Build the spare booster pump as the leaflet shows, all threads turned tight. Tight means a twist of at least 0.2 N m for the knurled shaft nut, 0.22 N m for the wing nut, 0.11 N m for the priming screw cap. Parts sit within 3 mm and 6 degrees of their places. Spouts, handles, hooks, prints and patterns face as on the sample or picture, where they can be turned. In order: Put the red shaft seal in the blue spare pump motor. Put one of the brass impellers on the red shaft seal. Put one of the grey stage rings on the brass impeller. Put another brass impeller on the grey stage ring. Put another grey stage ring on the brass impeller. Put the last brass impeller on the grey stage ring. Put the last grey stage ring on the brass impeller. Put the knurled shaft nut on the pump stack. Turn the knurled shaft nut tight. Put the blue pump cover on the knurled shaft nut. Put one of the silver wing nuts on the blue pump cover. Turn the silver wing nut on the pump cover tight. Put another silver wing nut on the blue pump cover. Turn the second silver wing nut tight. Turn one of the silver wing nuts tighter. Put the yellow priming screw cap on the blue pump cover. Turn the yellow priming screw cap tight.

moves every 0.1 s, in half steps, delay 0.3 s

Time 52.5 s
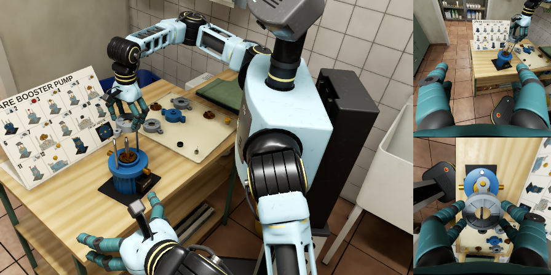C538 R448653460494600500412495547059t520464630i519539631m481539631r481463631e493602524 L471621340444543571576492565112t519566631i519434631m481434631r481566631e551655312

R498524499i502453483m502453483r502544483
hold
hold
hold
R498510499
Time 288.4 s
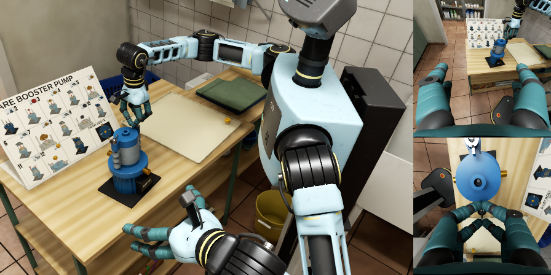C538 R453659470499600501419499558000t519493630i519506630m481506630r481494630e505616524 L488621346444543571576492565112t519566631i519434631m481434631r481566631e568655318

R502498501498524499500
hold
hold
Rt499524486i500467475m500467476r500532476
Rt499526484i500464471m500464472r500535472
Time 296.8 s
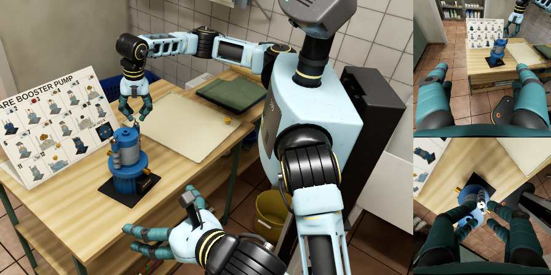C538 R454652469499600501599501515016t518484631i519516631m481516631r481484631e505613523 L488621346444543571576492565112t519566631i519434631m481434631r481566631e568655318

R475490455498530499500
R463490436500542500500
R459496428500544500500
R460502427499546502500
R463504430499544502500
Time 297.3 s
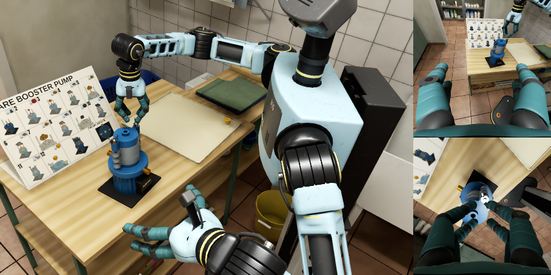C538 R450651462500600500600500500016t518484631i519516631m481516631r481484631e501612517 L488621346444543571575492565112t519566631i519434631m481434631r481566631e568655318

R467506442499538502500
R475508455499530502500
R486506474499520502500
hold
hold
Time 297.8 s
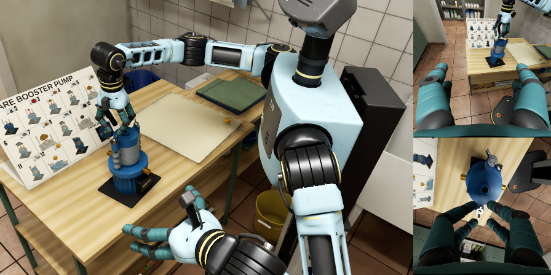C538 R441652448501600501595500469016t518484631i519516631m481516631r481484631e495611501 L488621345444543571576492565112t519566631i519434631m481434631r481566631e568655318

hold
hold
R502500501
hold
R502502501
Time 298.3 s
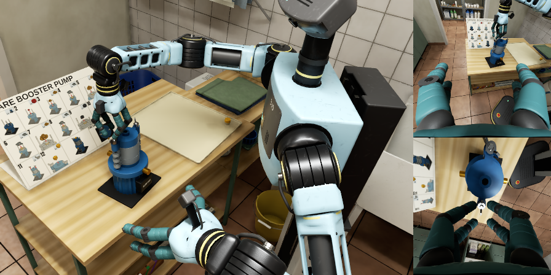C538 R440652446500600500594500465016t518484631i519516631m481516631r481484631e494611499 L488621346444543571576492565112t519566631i519434631m481434631r481566631e568655318

R501512503500508500500
R501526504500516500500
R501532504
R503530503
R504518501499502502500
hold
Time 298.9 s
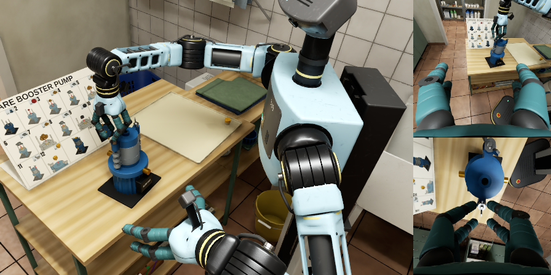C538 R440655446500600501592500460016t518484631i519516631m481516631r481484631e494612499 L488621345444543571576492565112t519566631i519434631m481434631r481566631e568655318

hold
hold
R501500503t500504500i500495500m500495500r500504500
hold
R501502503t500504500i500495500r500504500
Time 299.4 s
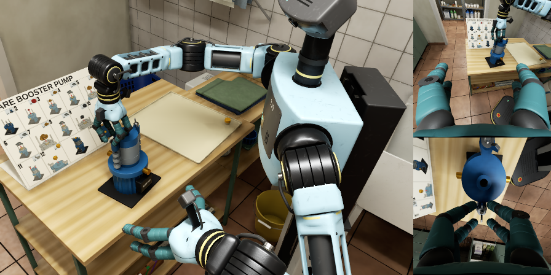C538 R440659446499600500591501459016t518484631i519516631m481516631r481484631e495614500 L488621345444543571576492565112t519566631i519434631m481434631r481566631e568655318

Rt500504500i500494500m500495500r500504500
Rt500504500i500495500m500495500r500504500
R503498503500504500500t500504500i500494500m500495500r500504500
R503498503500522500500t500505500i500500499m500495500r500505500
R501498503500540500500t501500500i500497499m500499500r500501500
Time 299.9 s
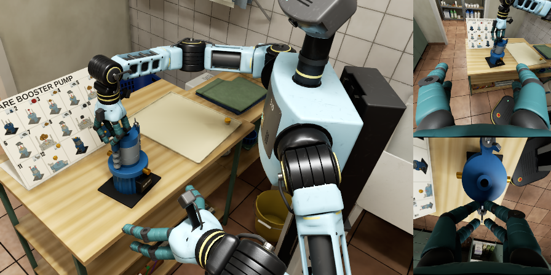C538 R440659446499600500591501458002t518491631i519509632m481509631r481490631e495614500 L488621345444543571576492565112t519566631i519434631m481434631r481566631e568655318

R501500503500536500500t500510495i500482491m500484491r500516492
Rt500521487i500468479m500468478r500529480
Rt500528481i500462469m500460467r500536471
R503498503t500527482i500464471m500461469r500534473
Rt500526483
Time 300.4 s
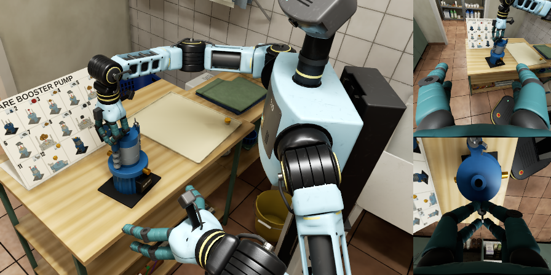C538 R440659446500600501581501442000t518492631i519505631m481508631r481495630e494614499 L488621345444543571576492565112t519566631i519434631m481434631r481566631e568655318

R505498504500504500500r500533474 L503498503
R503498503500520500500
R503498503500536500500
R503498503500532500500
hold
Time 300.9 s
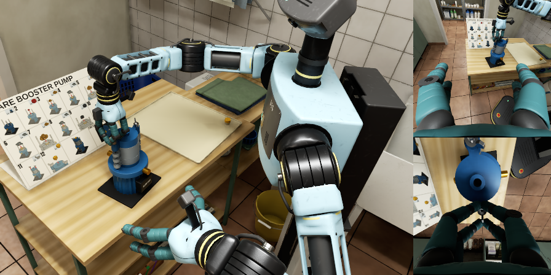C538 R440659446500600501579500439000t519492630i519505630m481507631r481495629e494614499 L488621345444543571576492565112t519566631i519434631m481434631r481566631e568655318

hold
hold
hold
R504498501499536502500
R504498501499566502500
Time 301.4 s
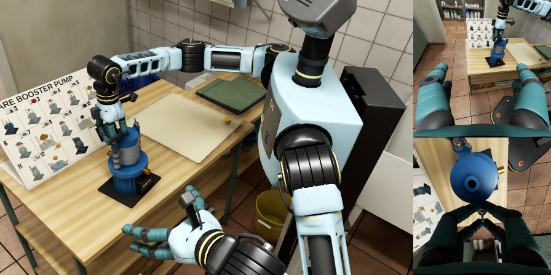C538 R440659446500600500570500428000t519492630i519505630m481507631r481495629e494614499 L488621345444543571576492565112t519566631i519434631m481434631r481566631e568655318

R504498501500560500500m500462469r500532475
R504498501500532500500
hold
hold
hold
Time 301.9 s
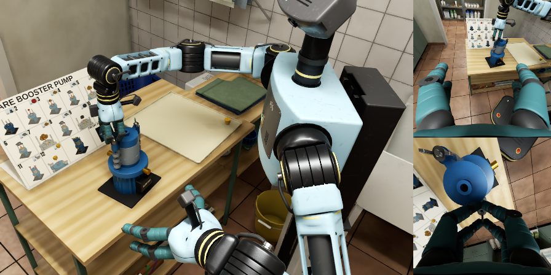C538 R440659446500600500545500411000t519492630i519505630m481507631r481495629e494615499 L488621346444543571576492565112t519566631i519434631m481434631r481566631e568655318

R504498501500520500500
R504498501500536500500
R504498501500534500500
hold
hold
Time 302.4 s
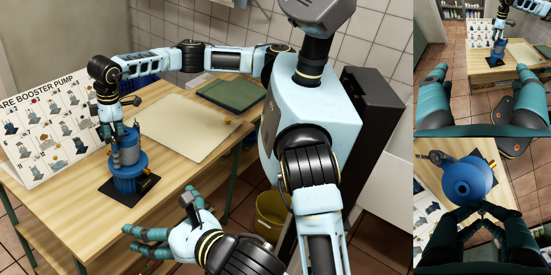C538 R440659446500600501535501406000t519492630i519505630m481507631r481495629e494615499 L488621346444543571576492565112t519566631i519434631m481434631r481566631e568655318

hold
hold
R504496501500520500500r500532476
R504496501499536502500
R504498501499532502500
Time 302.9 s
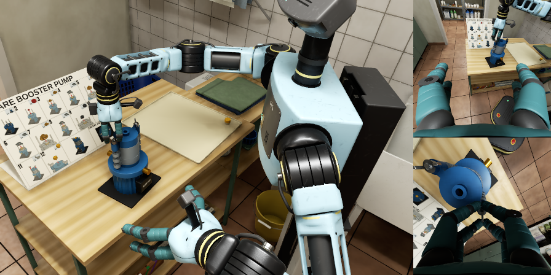C538 R440659446500600501527501404000t519492630i519505630m481507631r481495629e494615499 L488621346444543571576492565112t519566631i519434631m481434631r481566631e568655318

R504498501500518500500
hold
R504496499500502500500
hold
hold
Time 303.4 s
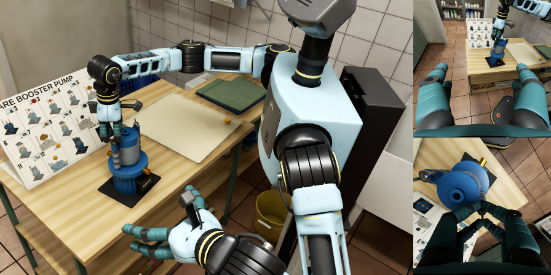C538 R440659446500600501511501401000t519492630i519505630m481507631r481495629e494615499 L488621346444543571576492565112t519566631i519434631m481434631r481566631e568655318

R504498501500520500500t500527482m500462468r501531477
R504498501500536500500
R502496501500532500500
R504496501500518500500
hold
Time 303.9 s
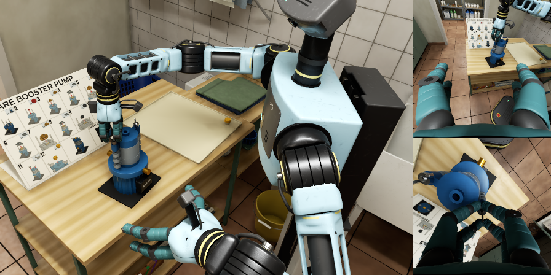C538 R440659446500600501501501400000t519492630i519505630m481507630r481495629e495615499 L488621346444543571576492565112t519566631i519434631m481434631r481566631e568655318

hold
hold
R502496501499514502500
R502496501499526502500
R502496501500524500500
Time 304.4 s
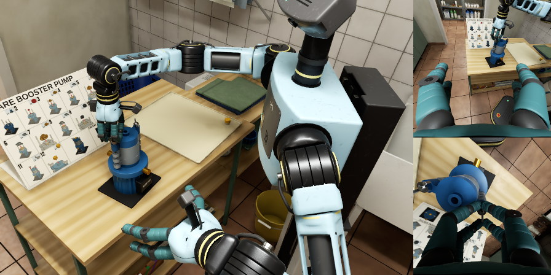C538 R439659446500600501493501400000t519492630i519505630m481507630r481495629e494615499 L488621346444543571576492565112t519566631i519434631m481434631r481566631e568655318

R502498501500514500500
Rt499527482i501465472m501462468r501530478
hold
hold
R504496501500514500500
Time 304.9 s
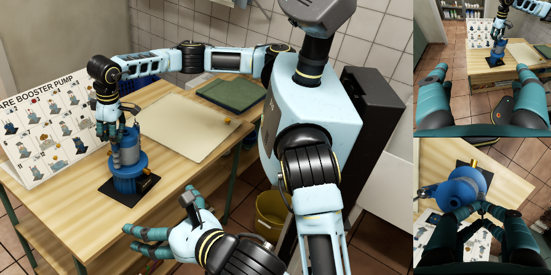C538 R439659446500600500481500402000t519491630i519504630m481506630r481495629e495616499 L488621346444543571576492565112t519566631i519434631m481434631r481566631e568655318

R504496501500526500500
R504496501500526500500
hold
hold
hold
hold
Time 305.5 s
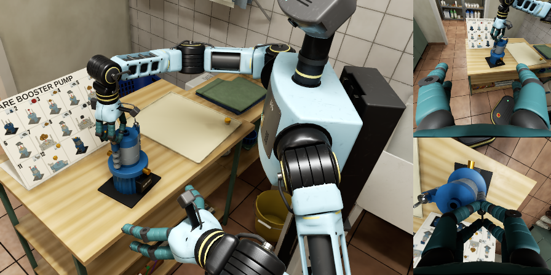C538 R439659447500600500470500404000t518491630i519504630m481506630r481495629e495616499 L488621346444543571576492565112t519566631i519434631m481434631r481566631e568655318

R504496501500514500500i501466473m501462468r501530479
R504496501500526500500
R502496501500524500500
hold
R502496501499506502500
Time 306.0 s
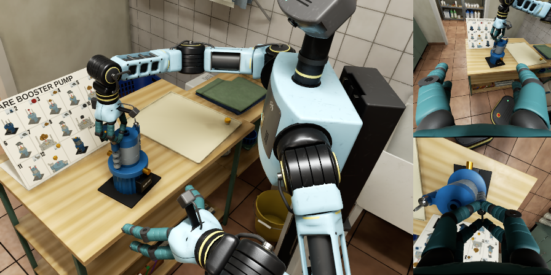C538 R439659447500600501463501407000t518491630i519504630m481506630r481495629e495616499 L488621346444543571576492565112t519566631i519434631m481434631r481566631e568655318

R504496499t500528481i501466473m501463468r501528480
Ri501466473m501466471r500532473
hold
Rt499522487i501473481m501472480r500526481
Rt500508497i500490495m500489495r500510495
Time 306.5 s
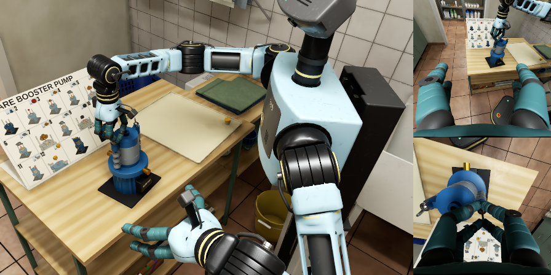C538 R439659447499600500458500409000t519491630i519504630m481505629r481496629e495616499 L488621346444543571576492565112t519566631i519434631m481434631r481566631e568655318

Rt500499500i500501500m500500499r500499500
R504496499t500497500i500503500m500502499r500497500
R504496499t500496500i500505500m500504500r500495500
R504490499t500494500i500511500m500508501r500490501
R503484503500492500500t500494500i500509501m500509501r500490501
R501478504500450500500t500498500m500506501r500494501
R501476504501404498500t500501500m500502500
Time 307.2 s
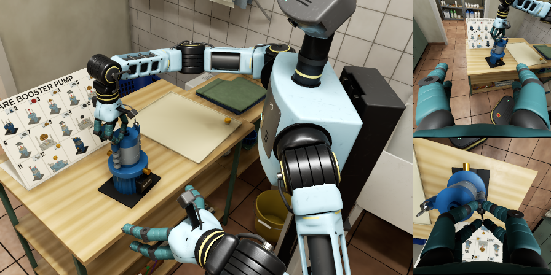C538 R439658446499600500458500409009t519485631i519510630m481511630r481490630e495616499 L488621345444543571576492565112t519566631i519434631m481434631r481566631e568655318

R501480503501370498500i500501500
R504488501500358500500
R504494501500354500500
R503498503500354500500
R501498503500354500500
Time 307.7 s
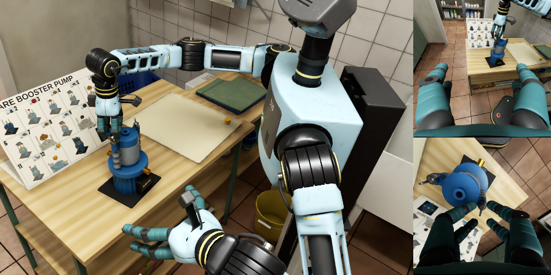C538 R439654446500600500525500403016t519484631i519516631m481516631r481484631e494612499 L488621345444543571576492565112t519566631i519434631m481434631r481566631e568655318

R501498503500354500500
R503498503502354501500
R503498503502354501500
R504498501500354500500
R502500501500354500500
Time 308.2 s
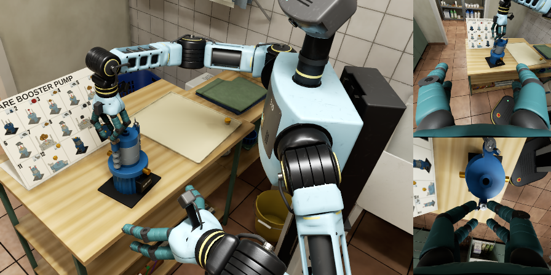C538 R439654447500600500598500481016t519484631i519516631m481516631r481484631e494611499 L488621345444543571576492565112t519566631i519434631m481434631r481566631e568655318

R501500503500354500500
R501500503500362500500
R503506503500404500500
R503516503500452500500
R503522503
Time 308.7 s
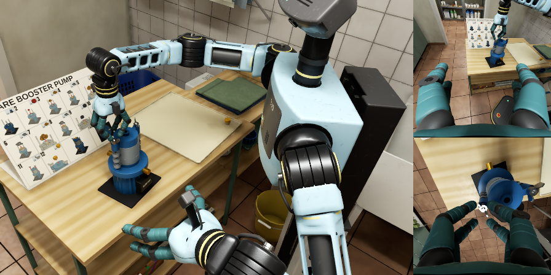C538 R439654446500600500560500580016t519484631i519516631m481516631r481484631e494609499 L488621345444543571576492565112t519566631i519434631m481434631r481566631e568655318

R501524503
R502516501500500500500
R504508501
hold
hold
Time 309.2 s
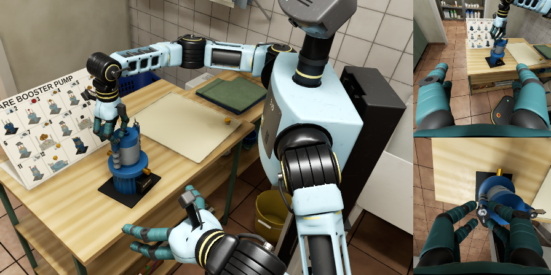C538 R439658447500600501542500591016t519484631i519516631m481516631r481484631e494611499 L488621346444543571576492565112t519566631i519434631m481434631r481566631e568655318

hold
R501500503t500505500i500495500m500496500r500504500
hold
Rt500505500i500495500r500504500
Rt500505500i500495500m500496500r500504500
Rt500505500i500495500m500499500r500504500
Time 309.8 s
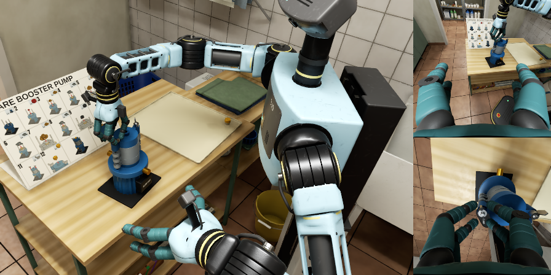C538 R439659447500600501542499591010t519487631i519513631m481513631r481487631e494611499 L488621345444543571576492565112t519566631i519434631m481434631r481566631e568655318

R504500501500504500500t500505500i500495500m500501500r500504500
R504500501500520500500t500499500i500495500r500504500
R503500503500534500500r500504500
R503500503500530500500t500508497i500492497m500491497r500507497
Rt500519491i500478486m500475488r500521487
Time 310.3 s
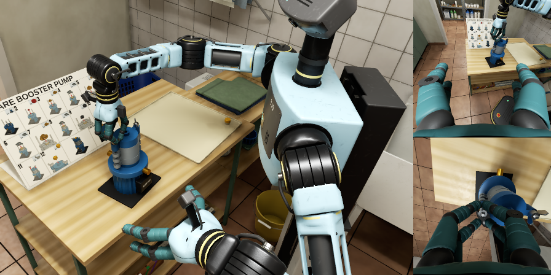C538 R439659446500600501546499589000t519491632i519507631m481514631r481492631e494611499 L488621345444543571576492565112t519566631i519434631m481434631r481566631e568655318

R502500501500506500500t500528483i500467473m500462475r500532475
Rt499528481i500466470m500460471r500532473
Rt499527482i500467471r500531474
R504498499499504502500
R504498499499520502500
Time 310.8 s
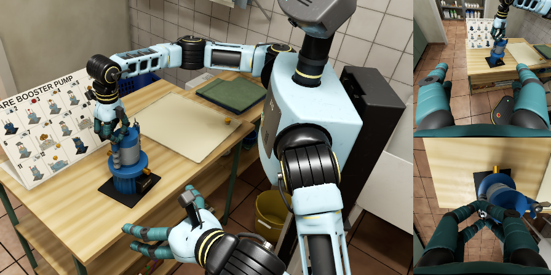C538 R439659447500600501557499582000t519493631i519502630m481512631r481498628e494612499 L488621346444543571576492565112t519566631i519434631m481434631r481566631e568655318

R504498501497536501500
R503498499498532499500
R503498499
hold
hold
R503498499499520502500
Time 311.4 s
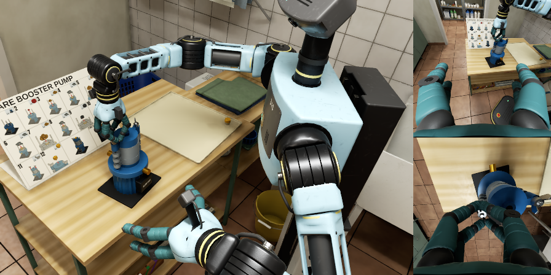C538 R439659447500600501570500571000t519493631i519502629m481512631r481498628e494612500 L488621346444543571576492565112t519566631i519434631m481434631r481566631e568655318

R503498499499538502500
R503498499499534502500
R501498498500520500500
hold
hold
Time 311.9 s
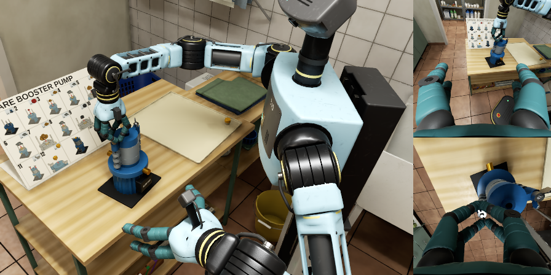C538 R439659447500600501579500562000t519493631i519502629m481512631r481498628e494612500 L488621346444543571576492565112t519566631i519434631m481434631r481566631e568655318

hold
R499498497499514502500
R501498498499526502500
R499498496497524501500
hold
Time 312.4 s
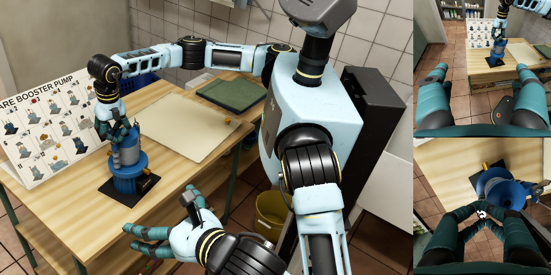C538 R440659448500600501582499557000t519493631i519502629m481512631r481498628e494612500 L488621346444543571576492565112t519566631i519434631m481434631r481566631e568655318

hold
R498498495499504502500
hold
hold
Ri500467472m500461472r500530475
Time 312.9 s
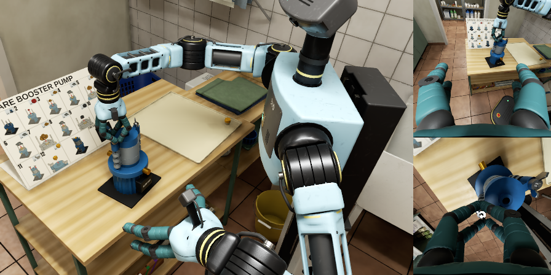C538 R440659448500600501588500548000t519493630i519502630m481513631r481498628e494612500 L488621346444543571576492565112t519566631i519434631m481434631r481566631e568655318

R498496495t500519489i500475482m500469481r500522484
Rt500504497i500496495m500487494r500503497
Rt500492500i500511501m500501500r500488502
R499494496t500491501i500512502m500502500r500485503
R499490496m500501500r500485503
R501484496i500506501r500493501
R503476499500500500500
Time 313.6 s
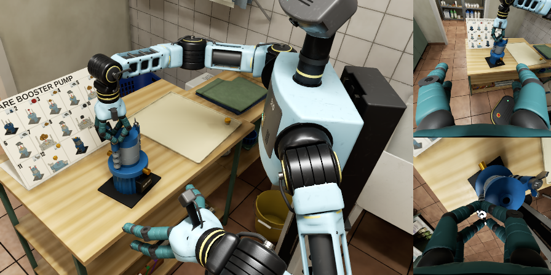C538 R439659448500600501588500547002t519490630i519508629m481516631r481493629e494612500 L488621346444543571576492565112t519566631i519434631m481434631r481566631e568655318

R504468501m500496498
R503466503
R503474503m500499500
hold
hold
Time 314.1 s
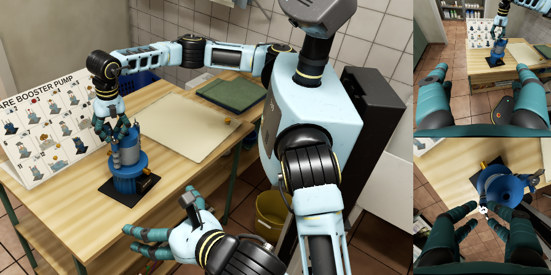C538 R439654447500600501588500547015t519484631i519516631m481517631r481484631e494610499 L488621345444543571576492565112t519566631i519434631m481434631r481566631e568655318

R501498503
hold
R504498506500502500500t500494500i500506500m500506500r500495500
R515498522500510500500t500490500i500510500m500510500r500490500
R530496547500522500500
R549494577500538500500
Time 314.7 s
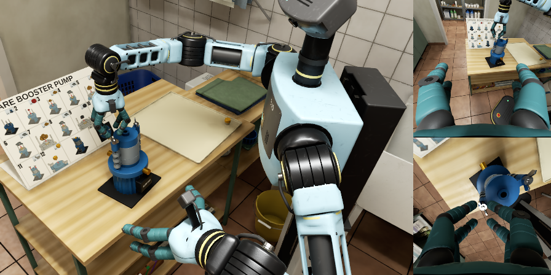C538 R439652447500600501588500547018t519483631i519517631m481517631r481483631e494609499 L488621345444543571576492565112t519566631i519434631m481434631r481566631e568655318

R565494599500548500500
R573498611500556500500
R579502613498558499500
R580506611498558499500
R582510609501558498500
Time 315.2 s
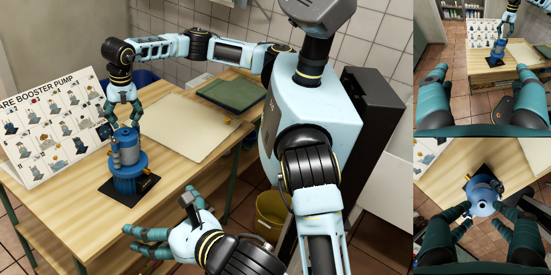C538 R449651463499600501598501520035t519474631i519526631m481526631r481474631e501611518 L488621346444543571576492565112t519566631i519434631m481434631r481566631e568655318

R583514608501558498500
R586518605501558498500
R587522603499558497500
R589528601499558497500
R589532597501558498500
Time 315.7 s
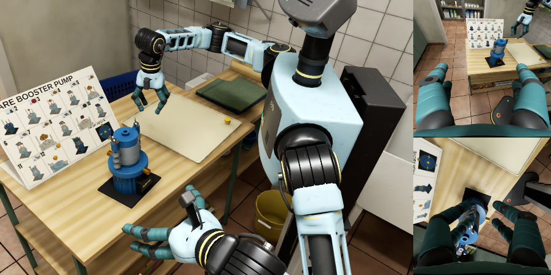C538 R467654487498600500597502476035t519474631i519526631m481526631r481474631e521613540 L488621346444543571576492565112t519566631i519434631m481434631r481566631e568655318

R590534595501558498500
R593538592501556498500
R593542590501556498500
R592546588501554498500
R591548585501554498500
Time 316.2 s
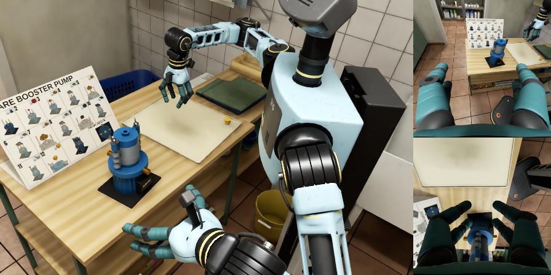C538 R486661508498600500577501437035t519474631i519526631m481526631r481474631e549610553 L488621346444543571576492565112t519566631i519434631m481434631r481566631e568655318

R592550581501554498500
R595552580500554500500e617462473
R596554578500552500500
R594556577500552500500
R594556577501552498500
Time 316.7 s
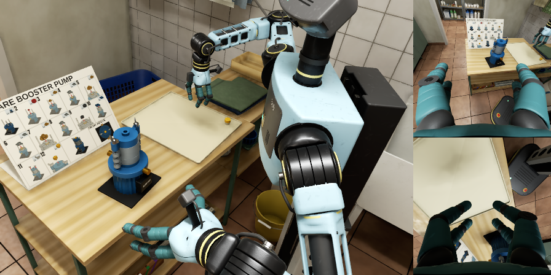C538 R507672527499600501545501411035t519474631i519526631m481526631r481474631e578601552 L488621346444543571576492565112t519566631i519434631m481434631r481566631e568655318

R592556577501552498500
R592556577500552500500e557478465
R592558577500552500500e547488470
R587562573500548500500
R577566563501542498500
